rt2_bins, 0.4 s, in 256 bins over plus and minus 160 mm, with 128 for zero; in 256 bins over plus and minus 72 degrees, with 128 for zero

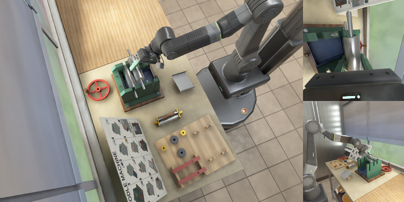R 649 -117 224, 68 -1 -73, 73 0 68, 43. Base. Camera 729 362 1144, -9 -30 -95, -93 37 -3

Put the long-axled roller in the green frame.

0 128 126 117 128 128 128 178 128 128 128
